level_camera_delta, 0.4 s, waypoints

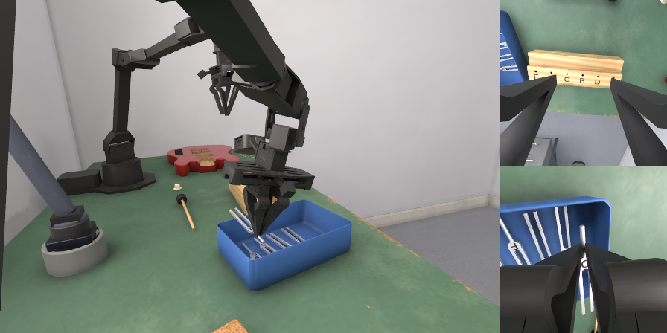R 4 218 402, -26 96 -5, -85 -26 -46, 3. L -63 46 695, 2 100 -1, -31 2 95, 53. Camera 302, -1 27 96, 100 4 0

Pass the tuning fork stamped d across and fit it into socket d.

R511455554542514500497 L538501482476514487487
